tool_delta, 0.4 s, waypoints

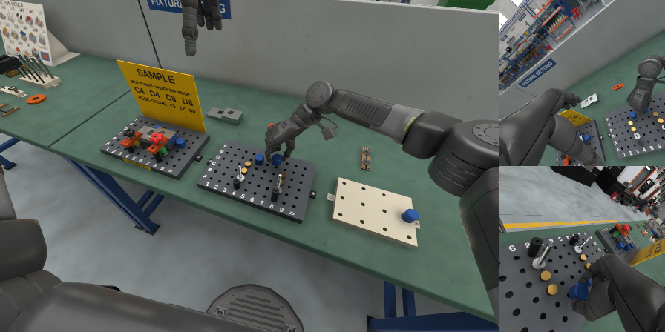R 86 475 419, 0 100 -1, -99 0 -14, 15, tips 15 25 124, 15 65 125, 7 45 63, -10 43 56, -22 42 51. L -75 116 377, 0 100 0, -20 0 -98, 96, tips 15 12 123, 21 -106 124, 4 -106 125, -13 -107 122, -28 -104 102. Base. Head 12 50. Camera 545, 0 77 63, 100 0 0

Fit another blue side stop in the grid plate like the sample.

R500499502500499500486t501508499i501492498m500499501r500500500l500500500 L501500500500500500500 B500500500 E499500
